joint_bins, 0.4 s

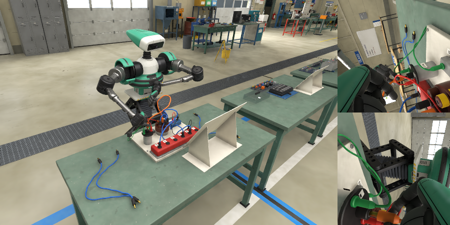R joints 101 54 -120 69 152 -105 172, 430 -269 165, -1 76 -65, -100 1 2, 2, tips 15 35 124, 16 58 125, 7 45 63, -10 43 56, -22 42 51. L joints 92 18 -115 140 -5 -75 29, 312 -113 190, 88 -11 -46, 10 99 -5, 15, tips 15 -26 125, 15 -67 125, 7 -44 74, -10 -41 66, -22 -39 60. Torso joints 285. Base. Camera 1427 -936 917, -67 57 -48, 63 78 4

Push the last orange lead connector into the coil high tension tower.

126 127 128 125 128 127 126 2 128 128 128 128 128 128 128 128 128 128 128 128 128 128 128 128 128 128 128 128 128 128 39 128 128 128 128 128 128 128 128 128 128 128 128 128 128 128 128 128 128 128
